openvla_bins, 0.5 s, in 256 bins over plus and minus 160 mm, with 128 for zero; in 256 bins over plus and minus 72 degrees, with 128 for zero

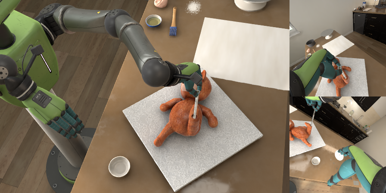R -234 65 883, 8 53 84, 88 37 -31, 96, tips 15 -12 123, 21 106 124, 4 106 125, -13 107 122, -28 104 102. L 165 -20 959, 39 61 69, -46 78 -43, 3, tips 13 -33 125, 16 -57 126, 7 -45 62, -10 -42 56, -22 -41 51. Camera 1183, -8 -53 -84

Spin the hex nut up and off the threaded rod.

128 128 128 128 128 128 255 128 128 128 128 128 128 128 128 128 128 128 128 128 128 128 128 128 129 128 128 128 26 126 141 130 127 118 130 128 128 129 128 128 128 128 128 128
